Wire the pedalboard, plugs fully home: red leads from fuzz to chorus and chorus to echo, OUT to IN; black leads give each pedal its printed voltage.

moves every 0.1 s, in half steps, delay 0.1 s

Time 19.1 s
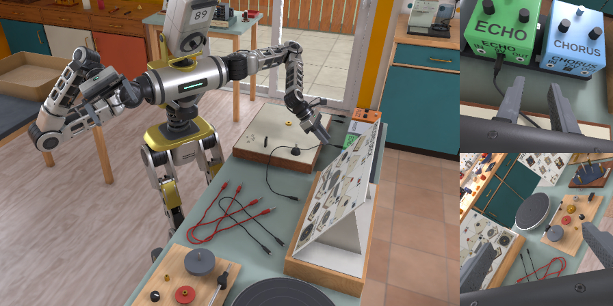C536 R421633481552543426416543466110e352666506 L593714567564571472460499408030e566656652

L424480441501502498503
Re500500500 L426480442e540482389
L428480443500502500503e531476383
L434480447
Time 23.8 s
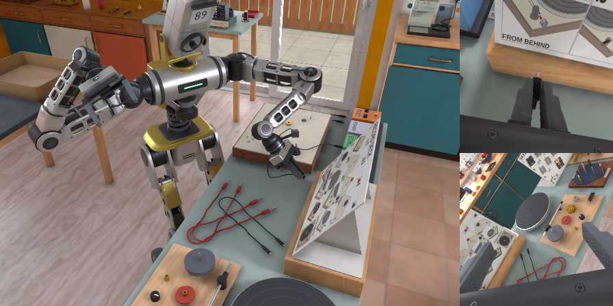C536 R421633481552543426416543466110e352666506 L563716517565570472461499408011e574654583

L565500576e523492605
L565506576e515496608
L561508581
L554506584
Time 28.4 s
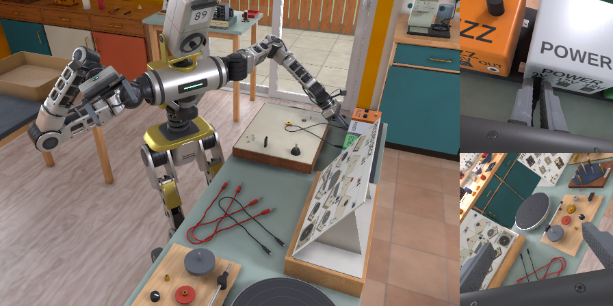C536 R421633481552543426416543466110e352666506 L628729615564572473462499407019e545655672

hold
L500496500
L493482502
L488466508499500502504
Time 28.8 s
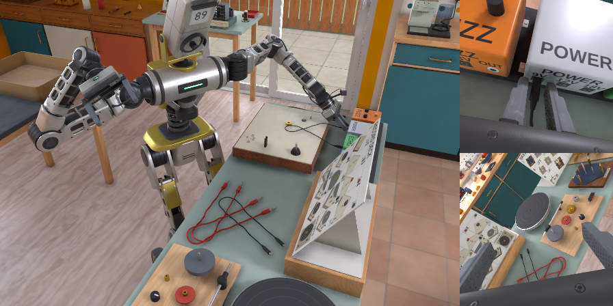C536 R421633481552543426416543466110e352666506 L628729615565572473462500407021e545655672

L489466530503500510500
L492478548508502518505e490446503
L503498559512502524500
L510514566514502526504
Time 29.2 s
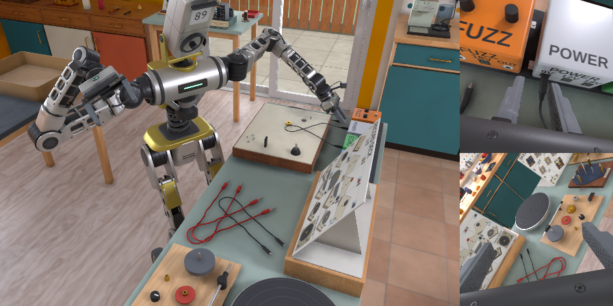C536 R421633481552543426416543466110e352666506 L625722621559577475462499408031e542647674

L511524566513502528500
L510526564511502528504
L507524556510502525500
L505520549509502522500
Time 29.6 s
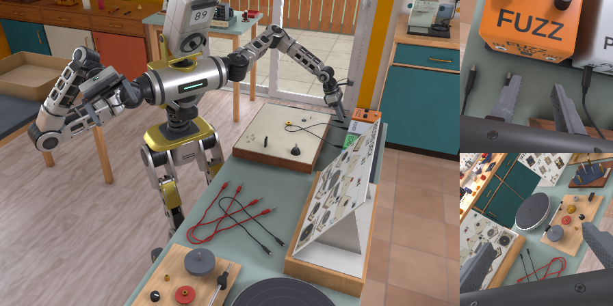C536 R421633481552543426416543466110e352666506 L627726634544588482461500408039e546644670

L505514538509500516500
L503510525507500511500
L501506513
hold
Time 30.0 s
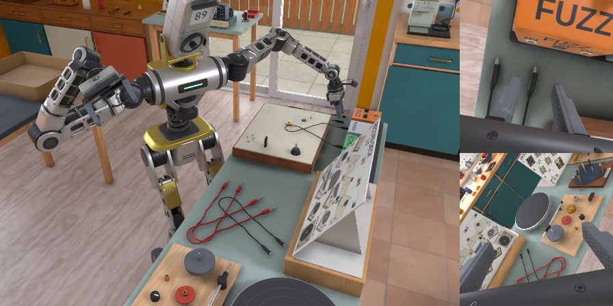C536 R421633481552543426416543466110e352666506 L628730645529595487460500408039e550646668

hold
hold
L502520501500500500489
L504538500
L505538498
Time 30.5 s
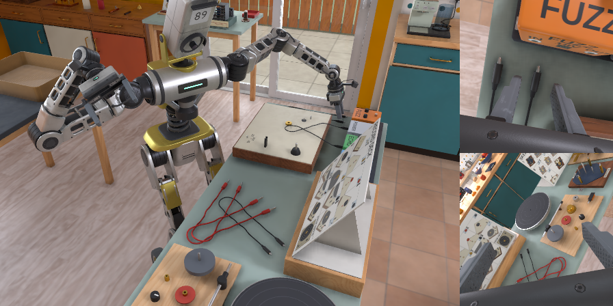C536 R421633481552543426416543466110e352666506 L628731645528595487460500408038e551647667

L503528499
L499514502
L500504500
hold
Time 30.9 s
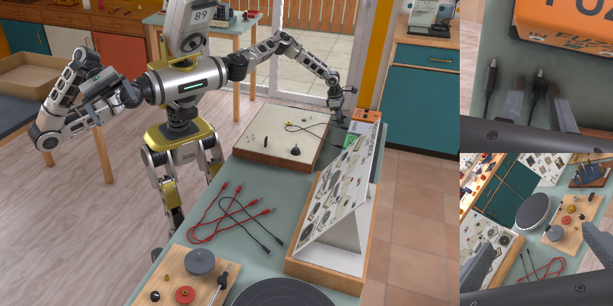C536 R421633481552543426416543466110e352666506 L629738645528595487460500408028e553648665

L500500500502500501472
hold
hold
hold
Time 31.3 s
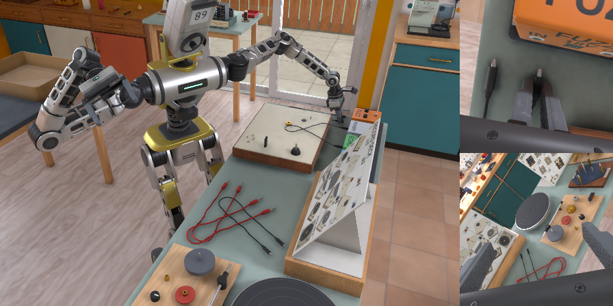C536 R421633481552543426416543466110e352666506 L629738645528595488460500408011e554648665

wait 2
L499484497
L498470493e488494510
L499464487500498500500e488496510
L499466480e491494507
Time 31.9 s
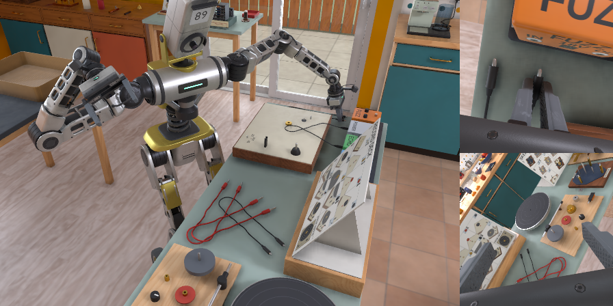C536 R421633481552543426416543466110e352666506 L629735644528595488460500408011e552648666

L498478478500498500500e495490502
L495490479500498500500
L499498487
hold
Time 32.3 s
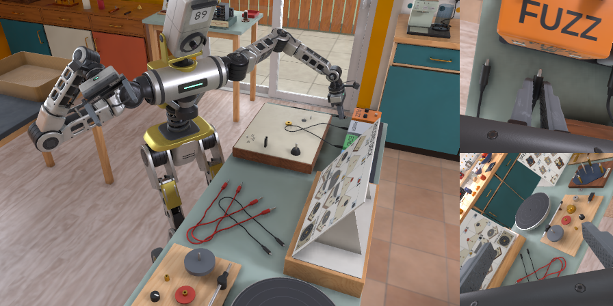C536 R421633481552543426416543466110e352666506 L628730640528595489462500408011e551646667

hold
hold
L513500494
L524500488
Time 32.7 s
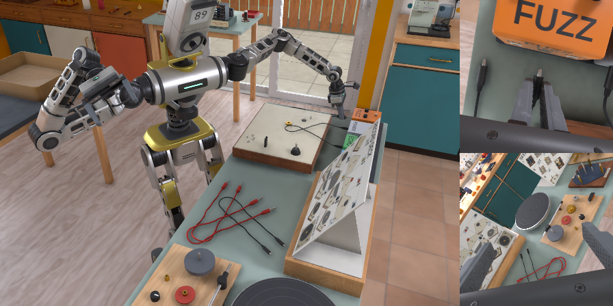C536 R421633481552543426416543466110e352666506 L629730639528595489462500408011e551646667

L517500489
L505500498
hold
hold
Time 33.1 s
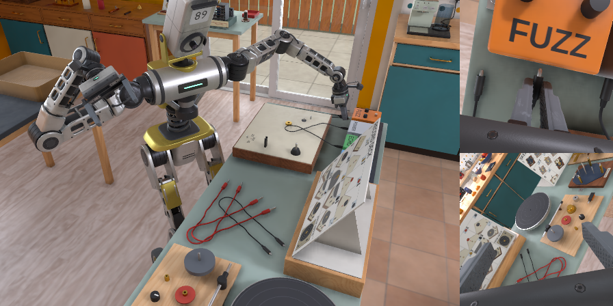C536 R421633481552543426416543466110e352666506 L632730638528595489462500408011e554647665

hold
L501500498
L503500499
L507500498
L508500496
L508500495
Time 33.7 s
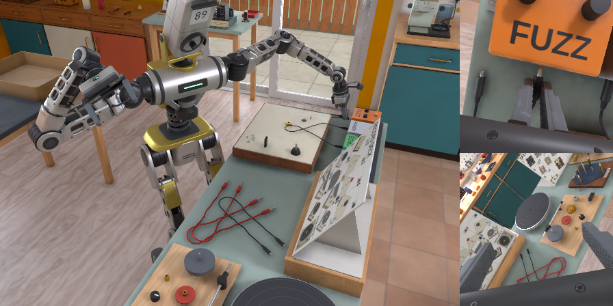C536 R421633481552543426416543466110e352666506 L633730638528595489462500408011e555647664

L510500495
L511498493498498499500
L511498493
L514498492
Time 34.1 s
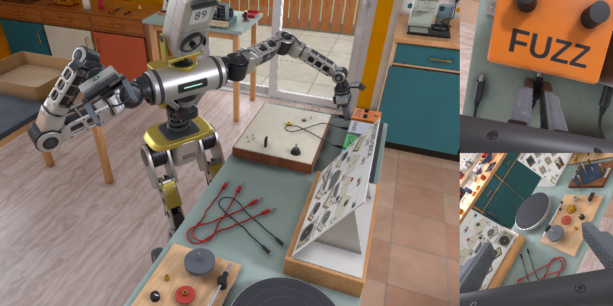C536 R421633481552543426416543466110e352666506 L634730637527596489462500407011e556648663

L516498491
L518498492
L521498491
hold
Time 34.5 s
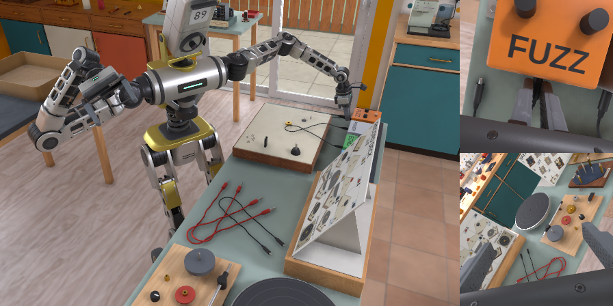C536 R421633481552543426416543466110e352666506 L635730636527596489463500407011e557649662

L514498492
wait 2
L508500496499500497500
L500500500500500500511
hold
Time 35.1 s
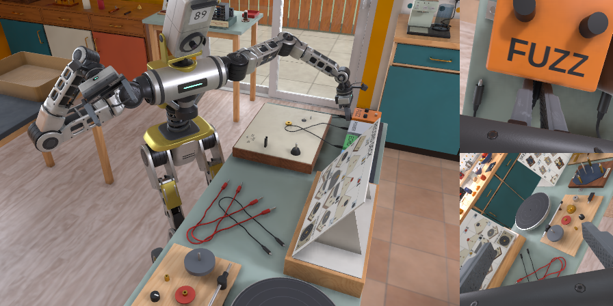C536 R421633481552543426416543466110e352666506 L636730636526596489462500407010e558649661

hold
hold
L497496501
L492478504
L486458510499500497504
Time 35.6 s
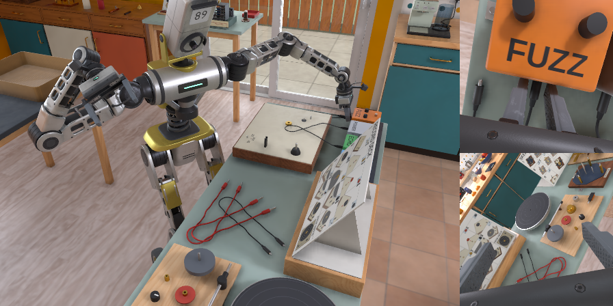C536 R421633481552543426416543466110e352666506 L635730636526596489462500407021e557648661

L485450522495498490500
L491454535492498482505e445488543
L498470544488498474500
L503488548486498469505
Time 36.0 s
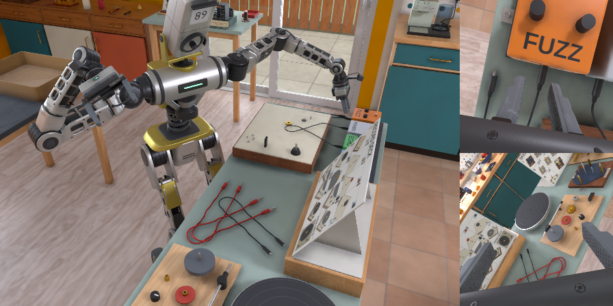C536 R421633481552543426416543466110e352666506 L633721640532594487463500407031e549645669

L503500548487498467500
L501510548487498467503
L501530543490498470500
L502548535491498478500
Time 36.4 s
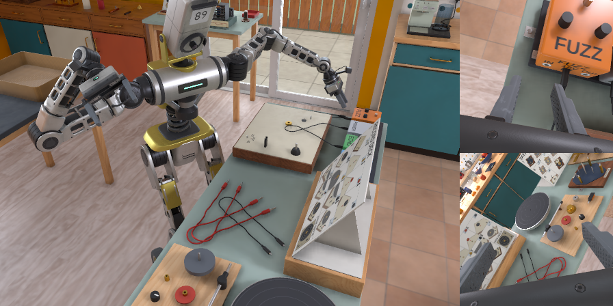C536 R421633481552543426416543466110e352666506 L633719650553582479464500407039e537648676

L502546522493498485500
L501536513497498490500
L500520506500500496500
hold
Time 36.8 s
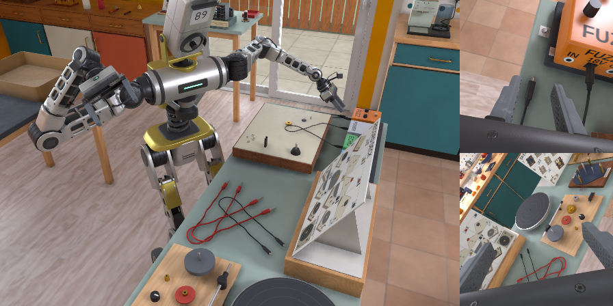C536 R421633481552543426416543466110e352666506 L633729657566571476466500406038e532659678

hold
hold
L504510500500504500492
L509522499500508500488
